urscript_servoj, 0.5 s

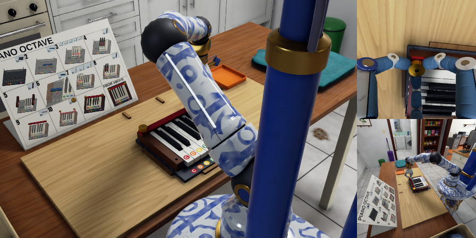R joints -6 53 -58 87 48 67 143, 517 -256 70, 0 0 -100, -91 41 0, 22, tips 0 -19 133, 17 9 133, -16 9 133. Torso joints 477. Base. Camera -242 447 765, 62 -51 -59, -65 -76 -2
servoj([-0.1081, 0.9304, -1.0197, 1.5144, 0.8388, 1.1752, 2.4970])
rq_move(215)
set_thumb([0.000, -0.019, 0.133])
set_index([0.017, 0.009, 0.133])
set_middle([-0.016, 0.009, 0.133])
set_torso([0.477])
set_base([0.000, 0.000, 0.0000])

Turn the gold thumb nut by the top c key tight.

servoj([-0.1188, 0.9493, -1.0477, 1.5114, 0.8625, 1.1930, 2.5353])
rq_move(200)
set_thumb([0.000, -0.024, 0.132])
set_index([0.021, 0.011, 0.132])
set_middle([-0.021, 0.010, 0.131])
set_base([0.000, 0.000, 0.0002])
